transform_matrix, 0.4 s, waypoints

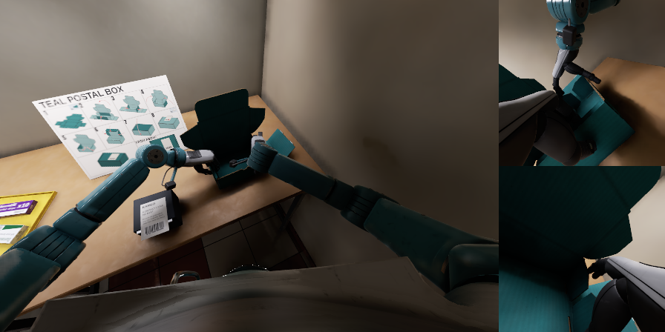R 545 -79 899, 22 -3 -97, 96 -16 22, 96, tips 13 -27 114, 21 121 115, 4 121 116. L 493 92 895, 13 -23 -97, -37 89 -26, 3, tips 16 -33 123, 19 -56 125, 7 -46 62. Base. Head -6 54. Camera 119 -7 1416, 59 -6 -81, -10 -99 0
right matrix: 0.164 0.961 0.222 0.545 0.986 -0.161 -0.031 -0.079 0.006 0.224 -0.975 0.899; gripper: 0.096; thumb: 0.013 -0.027 0.114; index: 0.021 0.121 0.115; middle: 0.004 0.121 0.116
left matrix: -0.918 -0.374 0.128 0.493 -0.394 0.891 -0.225 0.092 -0.029 -0.257 -0.966 0.895; gripper: 0.003; thumb: 0.016 -0.033 0.123; index: 0.019 -0.056 0.125; middle: 0.007 -0.046 0.062
base: 0.000 0.000 0.000
head: -0.101 0.941

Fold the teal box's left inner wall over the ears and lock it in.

right matrix: 0.164 0.965 0.206 0.546 0.986 -0.161 -0.032 -0.079 0.002 0.208 -0.978 0.895; thumb: 0.018 -0.028 0.114; index: 0.021 0.117 0.117
left matrix: -0.920 -0.375 0.116 0.492 -0.392 0.892 -0.226 0.092 -0.019 -0.254 -0.967 0.886; gripper: 0.000; thumb: 0.017 -0.050 0.117; index: 0.020 -0.040 0.118; middle: 0.007 -0.045 0.063
